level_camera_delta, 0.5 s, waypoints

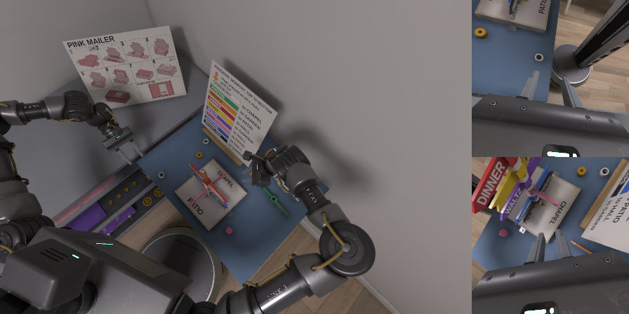R 51 807 255, -50 87 2, 4 0 100, 22. L -400 863 351, 46 71 -53, -75 -1 -66, 44. Base. Camera 961, 2 92 38, 100 -2 0

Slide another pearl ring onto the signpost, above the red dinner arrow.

R500500500500500500500 L587538456500525499503 B500500500
